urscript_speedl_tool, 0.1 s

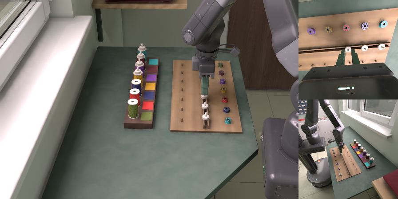R 166 757 1152, 0 100 0, -7 0 -100, 19. Camera 813, -1 57 82, 100 2 0

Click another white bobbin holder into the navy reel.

speedl(in_tool([0.000, -0.001, 0.029, 0.00, 0.00, 0.00]), a=5)
rq_move(211)
